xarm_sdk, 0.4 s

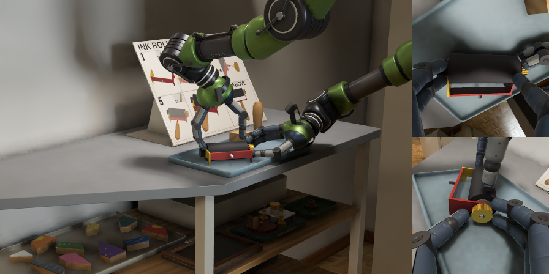R 508 59 30, 56 77 -29, 82 -51 25, 28, tips 0 -23 145, 12 22 146, -12 22 147. L 558 124 60, -9 -14 -99, -56 -82 16, 85, tips 0 51 146, 12 -50 147, -12 -51 146. Base. Camera -483 1369 473, 64 -73 -25, -75 -66 1
right.set_servo_cartesian([508.4, 59.2, 29.6, 139.3, -67.6, 96.8])
right.set_gripper_position(191)
right.move_thumb(0.0, -23.2, 145.2)
right.move_index(11.5, 22.3, 146.3)
right.move_middle(-11.5, 22.1, 146.5)
left.set_servo_cartesian([557.6, 124.2, 59.9, 170.6, 0.0, -34.2])
left.set_gripper_position(573)
left.move_thumb(0.0, 51.5, 146.0)
left.move_index(11.5, -50.4, 146.7)
left.move_middle(-11.5, -50.8, 146.4)
base.move(0.0, 0.0, 0.0)

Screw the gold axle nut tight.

right.set_servo_cartesian([509.0, 59.2, 29.2, 139.5, -67.6, 96.6])
right.set_gripper_position(192)
right.move_thumb(0.0, -23.4, 144.9)
right.move_index(11.5, 21.8, 146.5)
right.move_middle(-11.5, 22.5, 146.9)
left.set_servo_cartesian([556.0, 122.2, 49.3, 169.9, 0.0, -34.4])
left.set_gripper_position(579)
left.move_thumb(0.0, 51.8, 146.0)
left.move_index(11.5, -51.3, 146.9)
left.move_middle(-11.5, -51.4, 147.0)
